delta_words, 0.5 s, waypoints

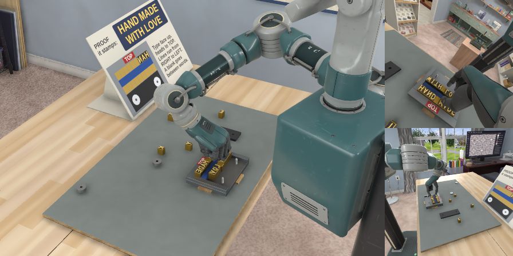R 58 808 1012, 5 98 17, 94 0 -33, 16, tips 15 25 124, 14 69 126, 7 44 69, -10 40 64, -21 39 57. Camera 885, 0 58 82, 100 0 0

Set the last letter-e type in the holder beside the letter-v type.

R right 14 up 2 away 122 tipnear 4 ccw 35 open 1t500500500i500500500m500500503r500500502l500500501
